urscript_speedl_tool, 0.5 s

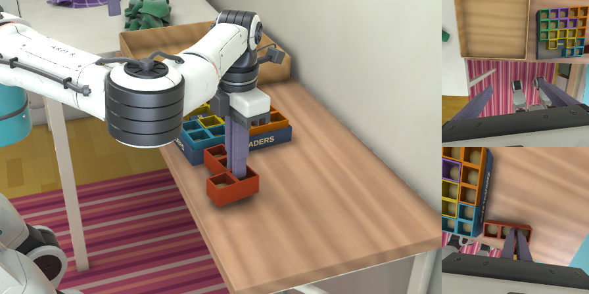R 25 590 873, 0 100 0, 51 0 -86, 7. L -254 399 1234, 0 100 0, 49 0 -87, 128. Camera 637, 0 53 85, 100 1 0

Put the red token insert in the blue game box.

speedl(in_tool([0.002, -0.048, -0.090, 0.00, 0.01, -0.53]), a=5) # right
rq_move(255) # right
speedl(in_tool([0.000, 0.000, 0.000, 0.00, 0.00, 0.00]), a=5) # left
rq_move(0) # left
